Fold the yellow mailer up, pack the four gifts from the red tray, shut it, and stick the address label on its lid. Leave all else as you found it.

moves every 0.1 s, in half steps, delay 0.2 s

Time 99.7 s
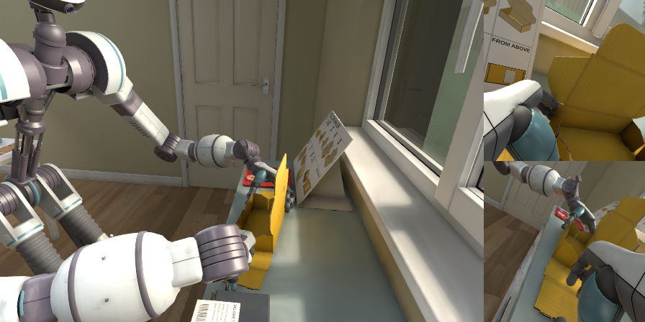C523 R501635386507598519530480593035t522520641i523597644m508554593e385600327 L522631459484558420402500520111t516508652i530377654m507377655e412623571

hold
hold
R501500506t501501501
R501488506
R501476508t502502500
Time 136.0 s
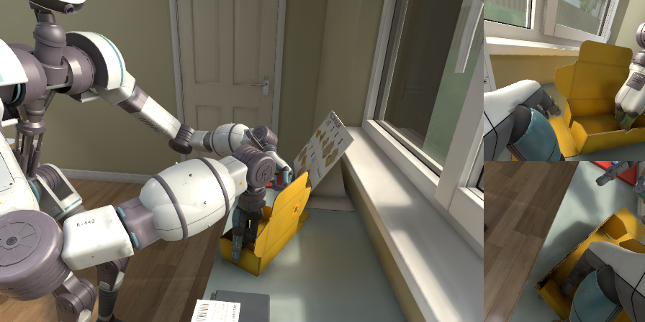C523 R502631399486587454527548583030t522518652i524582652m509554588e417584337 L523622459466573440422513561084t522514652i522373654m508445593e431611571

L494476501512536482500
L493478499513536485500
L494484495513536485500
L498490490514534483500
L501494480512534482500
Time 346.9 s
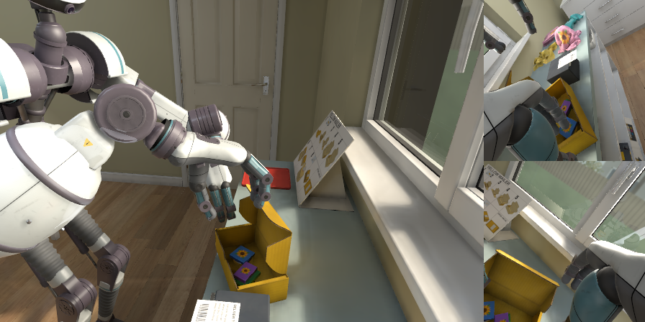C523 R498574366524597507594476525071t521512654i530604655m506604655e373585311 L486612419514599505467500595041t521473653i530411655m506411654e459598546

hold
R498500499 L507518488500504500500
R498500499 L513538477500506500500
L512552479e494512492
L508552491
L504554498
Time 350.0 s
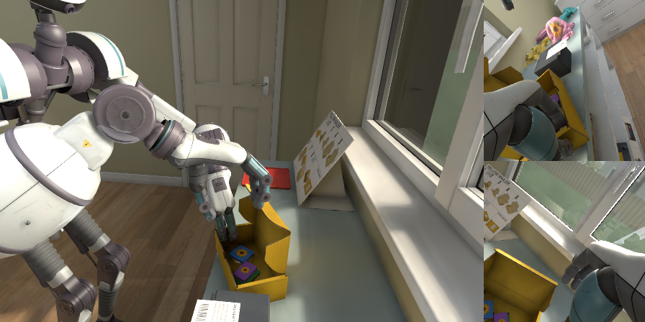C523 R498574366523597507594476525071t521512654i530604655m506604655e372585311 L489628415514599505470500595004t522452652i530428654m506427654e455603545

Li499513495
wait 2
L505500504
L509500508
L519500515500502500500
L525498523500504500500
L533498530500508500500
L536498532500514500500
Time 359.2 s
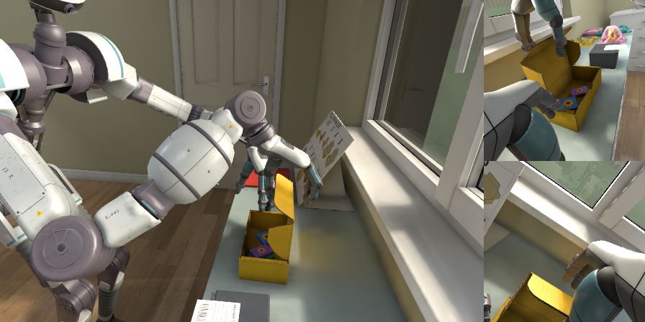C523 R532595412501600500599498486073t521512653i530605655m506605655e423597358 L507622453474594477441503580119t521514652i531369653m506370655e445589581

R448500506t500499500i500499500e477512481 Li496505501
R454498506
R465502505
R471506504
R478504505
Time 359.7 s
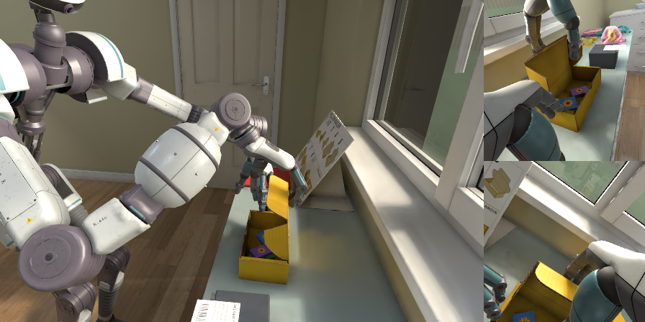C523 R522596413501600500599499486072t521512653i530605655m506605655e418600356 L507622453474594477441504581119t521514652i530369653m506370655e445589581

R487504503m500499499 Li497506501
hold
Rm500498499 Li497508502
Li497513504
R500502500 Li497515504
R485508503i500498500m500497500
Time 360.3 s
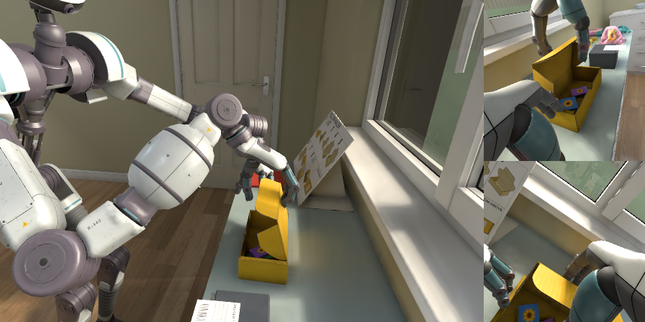C523 R518597414500600500599500486073t521512653i530605655m506606654e416602355 L507622453474594477441504581119t521514652i530369652m506370655e445589581

R471514504 Li497514503
R461518507i500497499 Li497515503
R462522505 Li497515503
R464526506 Li497516503
R472528506t500501500i500498500m500499500
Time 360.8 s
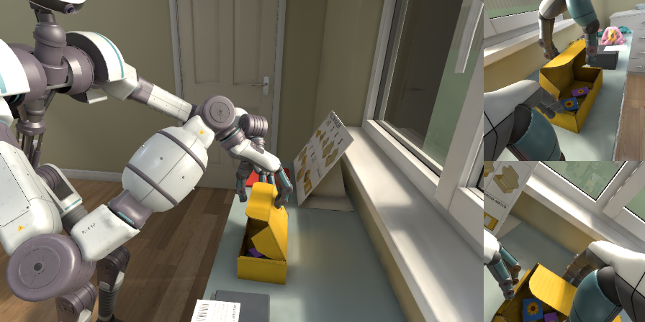C523 R513599415501600500599499486072t521512653i530605655m506604654e413604354 L507622452474594477441504581119t521514652i530372654m506370655e445589581

R490526502501500508500
R511522499503500513500t500506500i500495501m500498500 Li497516503
R527520496
R528522497500500503500
R520516498498500499500t500505500i500497500m500497500
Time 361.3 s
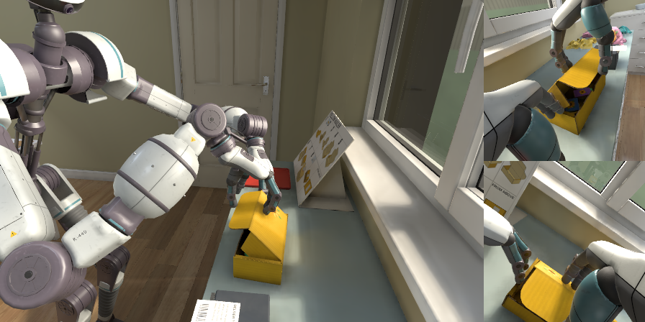C523 R508604416497600500599503486070t521512653i530602654m506603654e409607353 L507622452475594477441504580119t521514652i529373654m506370655e445589581

Rt500505500i500497500
Ri500497500m500497500
Rt500506499i500497500m500498500
Ri500496500m500497500
Rm500497500
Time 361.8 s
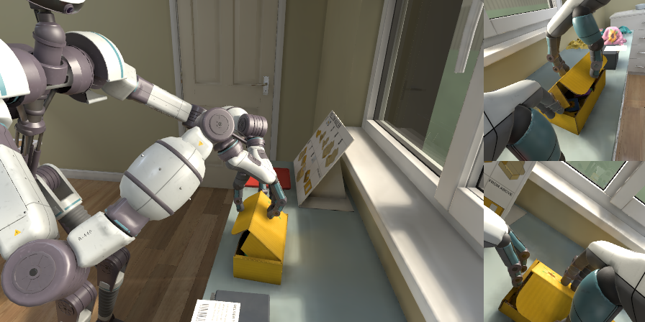C523 R511606415497600500599503486062t521517654i530598655m506600654e410607354 L507622452475594476441504580119t521514652i530373654m506370655e445589581

R503504500500500500500i500496500m500497500
R499506502499504489500
R491510505496510476500e465520489
R491514505494510469500t501505500i500495500m500497500e455524486
R495516503494506469500t502505500i500495499
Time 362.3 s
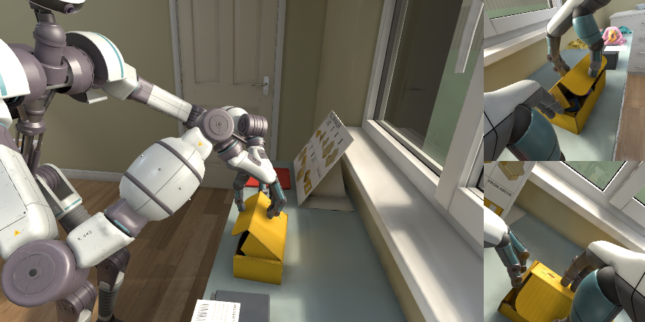C523 R511607415499600500599501485057t521519653i530596655m506597654e409608354 L507622452474594476441504581119t521514652i530373654m506370655e445589581

R500516503494502472500t502505500m500497500
R503516503496500473500t502505500i500496500m500497500
R506514499495500475500i500497500
R507514498495500475500t502505500i500497500m500498500
R507514501497500479500t502505500i500497500m500498500
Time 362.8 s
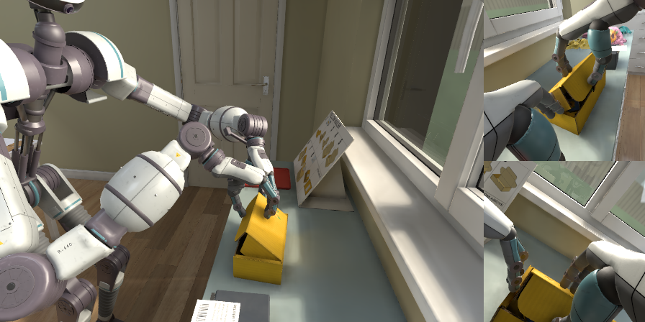C523 R511609416524597495595476481049t520523653i530592654m506593654e398613351 L507622452475594476441504580119t521514652i530374654m506370655e445589581

R504514501497500482500m500498500 Li498515503
R504512501t501504500
hold
hold
hold
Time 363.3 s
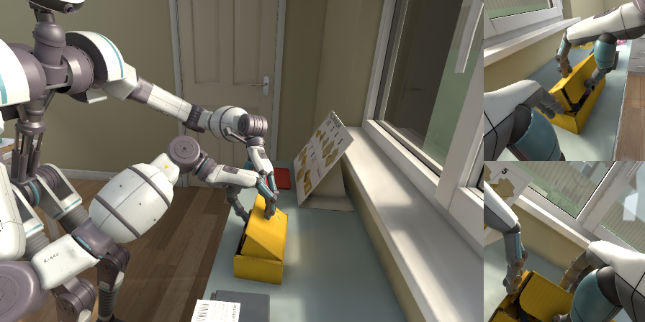C523 R512611415539592492590460482042t521526653i530588654m506590654e390617349 L507622452475594477441504580119t521514652i530373654m506370655e445589581

hold
R500514500500498497500
R497520500
R496520502501498506500t502505500i500497500m500497500e497498495
R499514502503500515500t501505499e517490498
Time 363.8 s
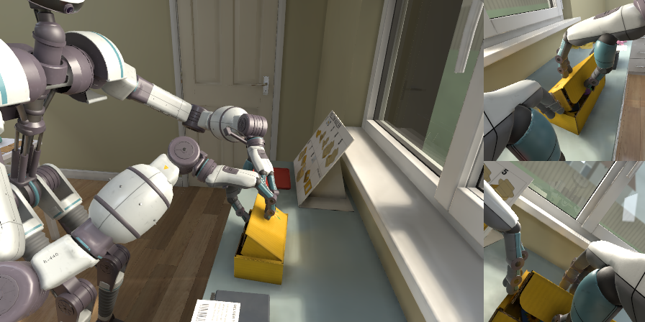C523 R512611415540592492590460482041t520527653i530588654m506590654e390617349 L507622452475594477441504580119t521514652i530373654m506370655e445589581

R502510501505500522500
R500510500505500525500 L499518504508500506500
R500506500504500527500 L499508504
R500506500506500528500 L498496506
R500508500506500534500 L501482511i498514503
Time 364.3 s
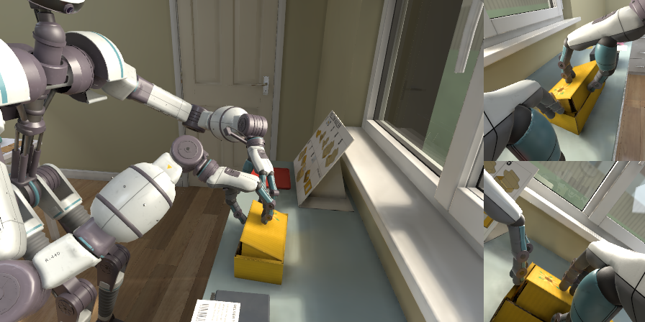C523 R510614416529596495594471482039t522529653i529587655m506590655e393616349 L507622452474594476441504580119t521514652i530373654m506370655e445589581

R499510502506500536500t500503500i500497499m500496499 L503468515i500503501
R499512502508500538500t500504500i500496499m500496499 L507452524i501488498
R500514500508500535500t500504499i500496499m500497499 L504450529i502484497
R499518502506500528500t499497501i500501501m500500501 L506454528i502486497
R497518500502500520500i500503501m500501501 L505468522
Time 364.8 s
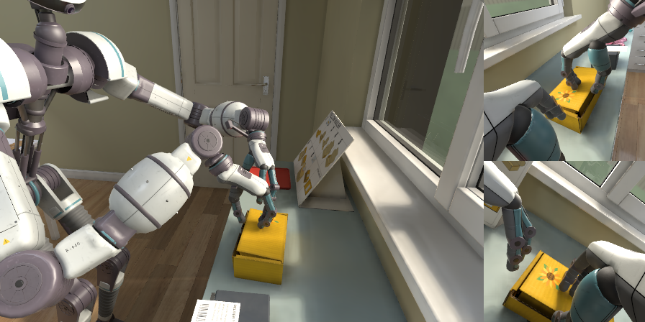C523 R508616416502600500598499481033t522532652i530586654m506587654e402612353 L507616456472594479440500580117t521514652i528384657m506370655e447586582

R497514500501500511500i501504501 L504482511
Ri501504501
Rt500499500
Ri501503501
Ri500504501
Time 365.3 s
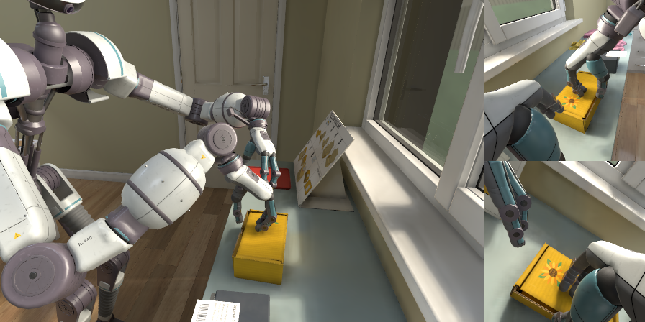C523 R508617416488599503597513481036t521530653i530586654m506587655e407611356 L508608460472594480440500580119t521514652i530371654m506370655e447582585

hold
hold
L503502500
R500516500i501505501 L504502501
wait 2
Rm500501500
Ri500506502
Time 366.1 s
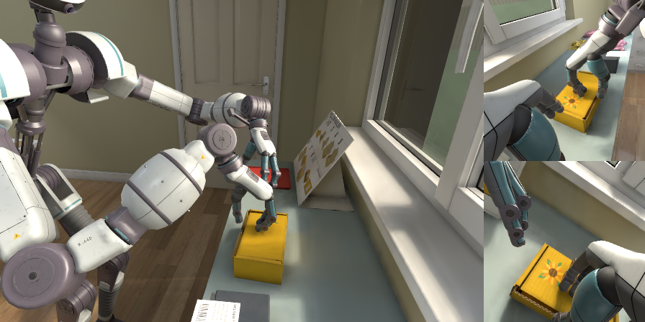C523 R508617416488599503597513481036t521529653i530586654m506587655e407611356 L508608460472594480440500580119t521514652i530371654m506370655e447582585

R497518500497500495500t500499500i500507502m500503500
R492520501495500481500i500508502e464514481
R487522503491500470500m500501500e445522473
R486524501492500465500i501510502e438526475
R487526503491500464500t500501500i501508501m500498500e434528479
R492528501492500462500e432526482
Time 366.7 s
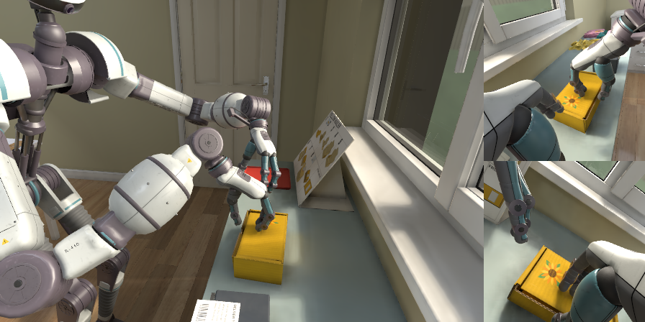C523 R506618417504600499598496481039t521528653i530586655m506589654e401613353 L508608461472594480440500580119t521514652i530371654m506370655e447582585

R496526502492500462500t500503500i500498500m500497500e433526487
R497524500492500462500i499495499m500500501e434524489
R499522502493500468500t501509498i499489498m500499500
R500516500495500481500t502519495i499485496m500496499
R506512499t503528491i500481495m500492498
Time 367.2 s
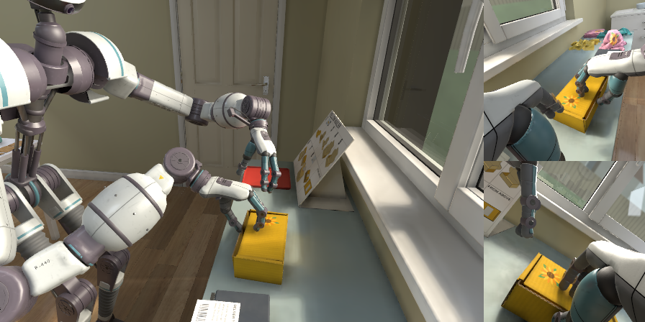C523 R506621417538592493591462482035t521530653i530587655m506585653e385619348 L508608461472594480440500580119t521514652i530371654m506370655e447582585

R508508499
Rt502519495i500485496
Rt501510498i500490498
Rt501504500i500493499m500500501
Rt500500501i500495500m500501502
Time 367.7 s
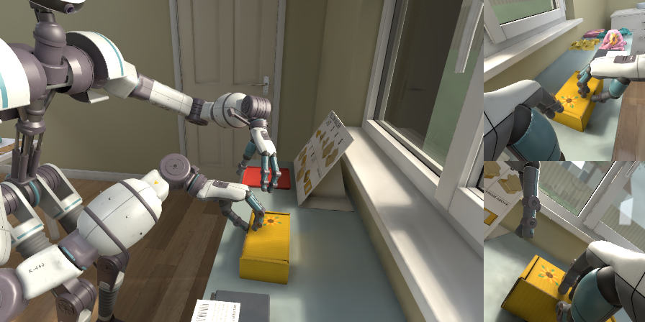C523 R507621416544590492588456482011t522546650i530579653m506578652e381621348 L508608461472594480440500580119t521514652i530371654m506370655e447582585

Rt500495502i500498500m500502502
Rt500494501i500499500m500502501
R500512500t500493501i500501500m500503501
R494510501500498500500t500494502i500502501m500503502
R490502502500498497500t499491502i500506501m500506502
R487492503498500493500t500494501i500504500m500503501
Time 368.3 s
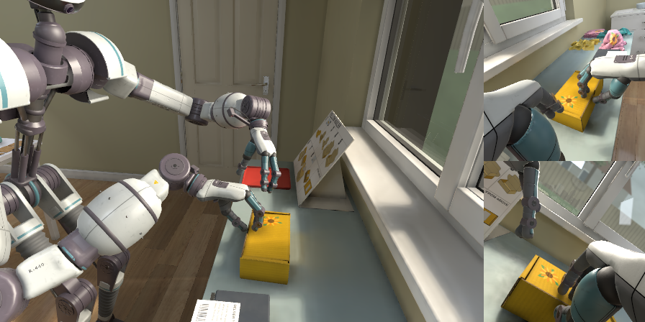C523 R506621416544590492588456483019t522540652i530579654m506580653e381621348 L508609461472594480440500580119t521514652i530371654m506370655e447582585

R486474504497500487500t500494500i500505500m500504501
R480456499496500483500t500497500m500502500e485498487 L501498498501502498500t500498501i500505501m500502500
R462446477497498482500e464486462 L505492488501508496500t500495502i500508501m500505500
R445448450497496482500e436476437 L512486476500516490500i500507501
R434458430498496480500e409466422 L517482467500522487500t500495501i500505500m500504500
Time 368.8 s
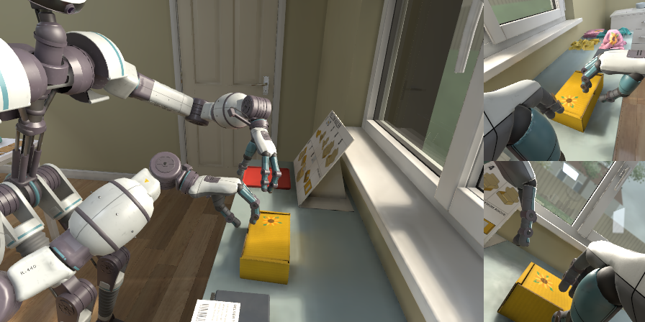C523 R503615417552585490583447484034t521531653i530585654m506585655e377622347 L509608460472594480441500581119t521513652i530374654m506371655e447582585

R431472423498496480500e393458419 L517484467503524487500t500495500i500504500m500504500
R430480419497496482500e383450419 L518486468503524487500t500495500i500504500m500504500
R431486417498496483500e377440422 L517490470502522488500t500495500i500504500m500505500
R431494414498496483500e371430427 L515492469500522487500t500495500i500504500m500505500
R432500413498496480500e369420436 L515490466501522486500t500495500i500504500m500505500
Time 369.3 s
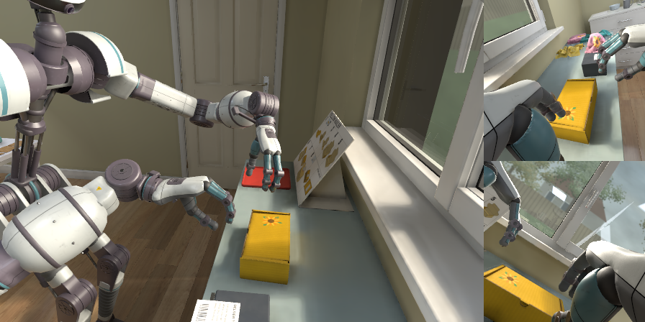C523 R486606398565575490574434488034t521531653i530586654m506585655e355613329 L514605453479597486458504591104t522504653i530383655m506378655e454582576

R432506413497496482500e372416444 L515494466503522487500t500496500i500504500m500505500
R436510411497496482500e379412455 L515494466502522488500t500496500i500504500m500505500
R443512409497498482500e393412463 L515496466502522488500t500496500i500504500m500505500
R453514407497496482500 L514494465500522487500t500496500i500504500m500505500
R465518404497496482500 L514496465502522488500t500496500i500504500m500505500
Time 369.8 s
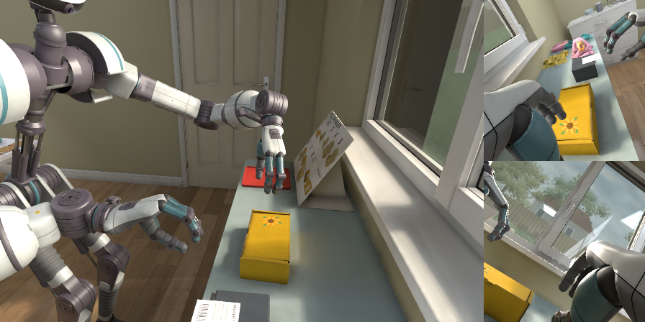C523 R470605376577564492563423492034t521531653i530586654m506585655e323592313 L518603445488599490477507597090t522497653i530389655m506386655e461581567

R476520400497496482500e437452495 L512498463502522488500t500496500i500504500m500505500
R487526396498498480500e452472502 L515498463501522486500t500496500i500504500m500505500
R496528395498498483500 L512500463501522486500t500496500i500505500m500505500
R499522429499498489500 L509498476502514491500t500496500i500505500m500505500
R500510469 L503500490t500496500i500505500m500505500
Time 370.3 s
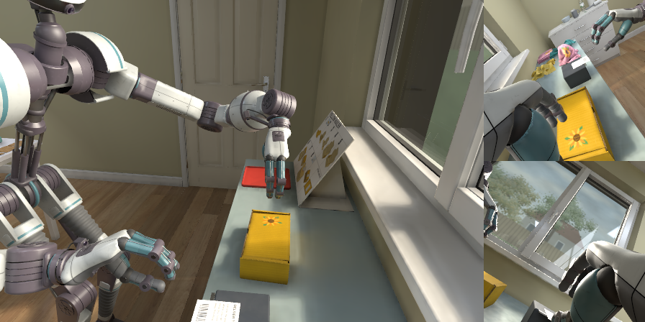C523 R464609352586550494550413496034t521531653i530586654m506585655e305576308 L522602436497600493498507600077t522492653i530395655m506393655e466581556

Lt500496500i500505500m500505500
Lt500496500i500505500m500505500
Lt500496500i500505500m500505500
Lt500496500i500505500m500505500
Lt500496500i500505500m500505500
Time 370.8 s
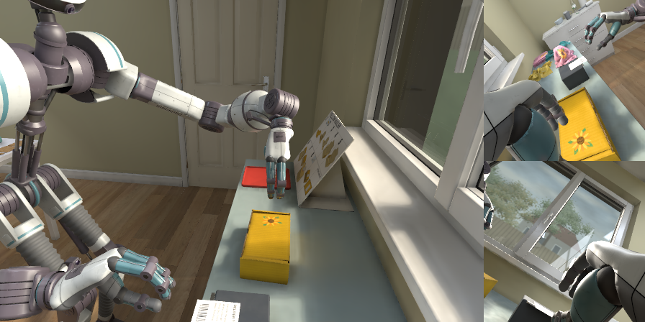C523 R464611345588547494547412497034t521531653i530586654m506585655e302575309 L523602434499600494502506600063t522486653i530403655m506401655e468580553

L498500499t500496500i500505500m500505500
L498500499t500496500i500505500m500505500
Lt500495500i500505500m500505500
Lt500495500i500506500m500505500
Lt500495500i500506500m500505500
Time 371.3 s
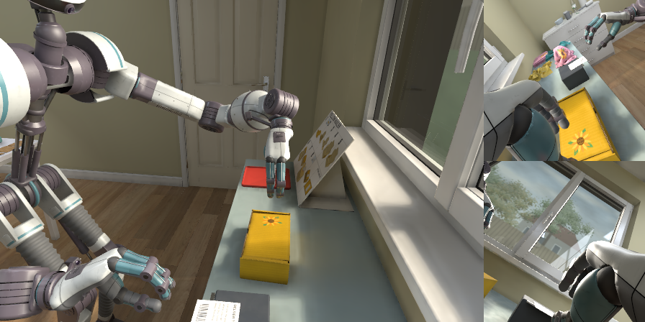C523 R464611345588547494547412497034t521531653i530586654m506585655e302576309 L522602433499600494502506600050t522480653i530411655m506409655e468580553

Lt500495500i500506500m500505500
Lt500495500i500506500m500505500
Lt500495500i500506500m500505500
Lt499495500i500506500m500505500
Lt499495500i500506500m500506500
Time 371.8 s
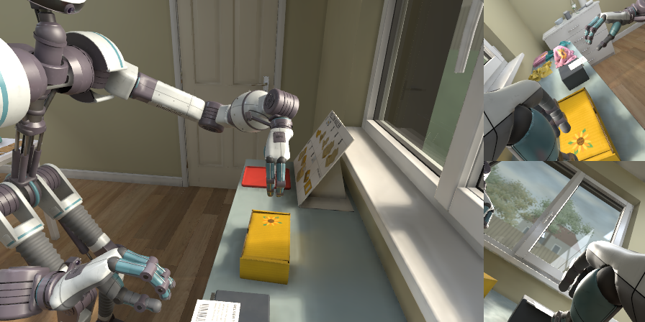C523 R464611345588547494547412497034t521531653i530586654m506585655e302576309 L523602433499600494502506600034t522473653i529420655m506417655e468580552

Lt500495500i500506500m500506500
Lt500494500i500506500m500506500
Lt500494500i500506500m500506500
Lt500494500i500506500m500506500
Lt500494500i500506500m500506500
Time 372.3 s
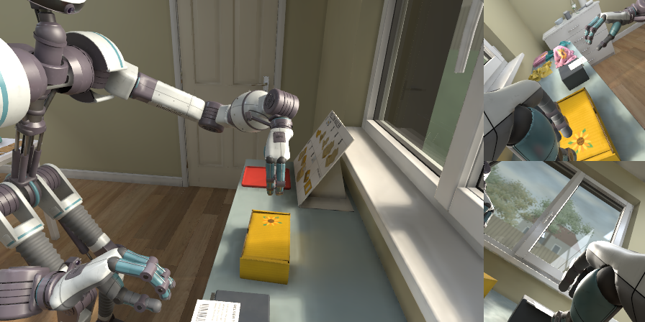C523 R464611345588547494547412497034t521531653i530586654m506585655e302576309 L523602433499600494502506600017t521465653i529429655m506426655e468580552

Lt500494500m500506500
Lt500494500m500505500
R503502500 Lt500494499
R528520494499500492500 Lt500494500
R560544490499500486500 Lt500495500
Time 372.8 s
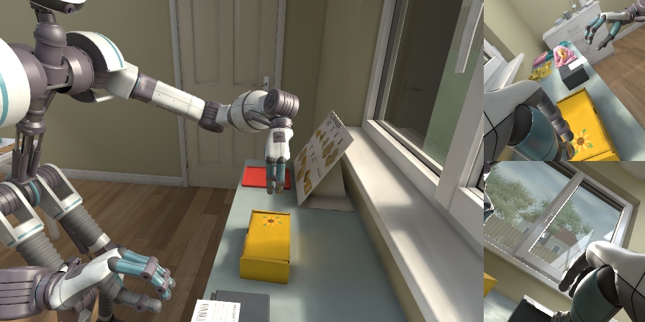C523 R464611345588547494547412497034t521531653i530586654m506585655e302576309 L523602433499600494502506600001t522456654i529436655m506434655e468580552

R570546490499500486500 Lt500496500
R561526496499500492500 Lt500496499i500503499m500502499
R548512498499500494500 L500500500t501490496i500508497m500504498
R541508497501500496500 Lt502483494i500512495m500506497
R528506497 Lt503478491i499516493m500507497
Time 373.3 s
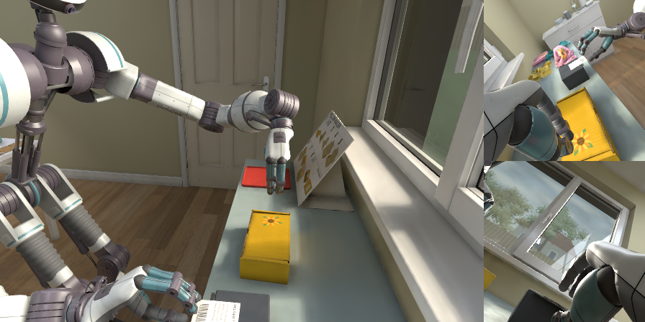C523 R477618344592539493539408498034t521531653i530586654m506585655e310594317 L523602433499600494502506600000t522451653i530435655m506436654e468580552

Li499515493
R503502500500500500500 Lt503480492
Rt500502500i500499500m500499500 Lt503481492m501503498
Rt500506500i500496500m500495500 Lt503481492
Rt500506500i500495500
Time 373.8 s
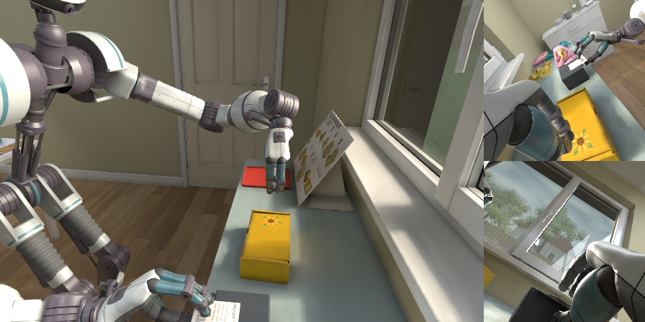C523 R482619343592538494538407497034t521531653i530586654m506585655e315599319 L522602433499600494502506600000t521448652i530437654m506440653e468580552

Rt500505500i500495500m500495500 Lt503481492
Rt500504500i500495500m500495500
Rt500504500i500495500m500495500
Rt500504500i500495500m500495500
Rt500505500i500495500m500495500
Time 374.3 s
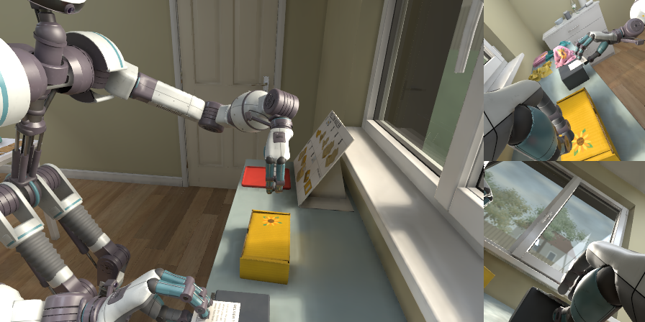C523 R482619343592538494538407497020t521538653i530579655m506578655e315599319 L522602433499600494502506600000t521447652i531436655m506439653e468580552

Rt500505500i500495500m500495500
Rt500505500i500495500m500495500
Rt500505500i500495500m500495500
Rt500505500i500495500m500495500
Rt500505500i500494500m500495500
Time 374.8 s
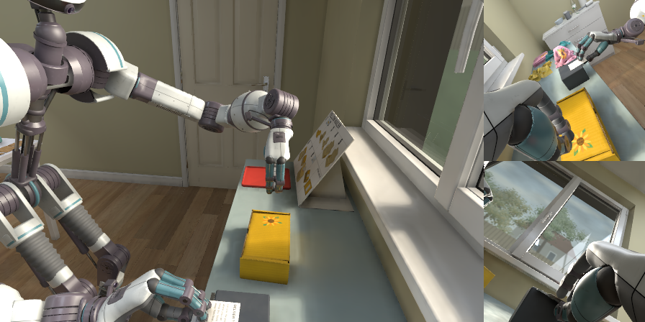C523 R482619343592538494538407497005t522545653i530571655m506571655e315599319 L522602433499600494502506600000t521447652i531436655m506439653e468580552

Rt500503499i500498499m500498499
Rt501513495i500492496m500495497
R501502498t502523490i499485493m500492495
Rt503527488i499481492m501490495
Rt503525489
